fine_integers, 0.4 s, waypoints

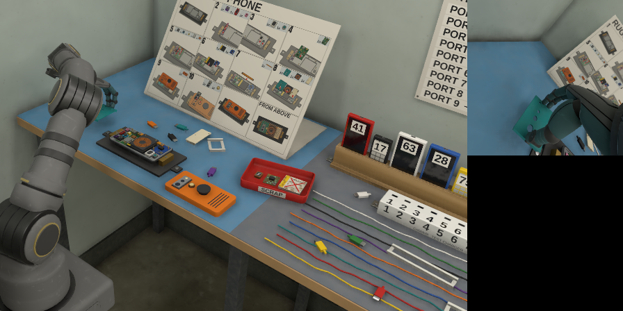R 538 327 55, 1 -2 -100, 100 1 1, 57, tips 13 5 105, 18 73 105, 4 76 105. Base. Camera -326 -687 804, 69 45 -56, 58 -81 7
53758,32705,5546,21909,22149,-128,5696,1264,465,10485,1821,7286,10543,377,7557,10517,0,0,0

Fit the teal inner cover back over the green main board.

52396,24947,7645,21982,22045,-124,4230,1389,2671,10287,1753,6073,10448,391,6688,10413,1,-2,1
